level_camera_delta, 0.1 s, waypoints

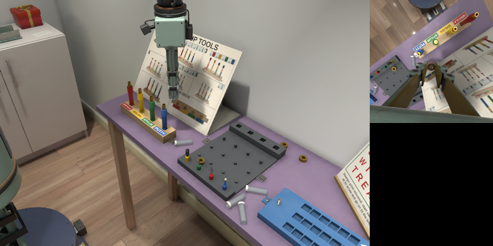R -32 485 840, 2 100 -1, -1 1 100, 24. Camera 637, 1 59 80, 100 -1 0

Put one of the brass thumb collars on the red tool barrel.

R408490557501493503477
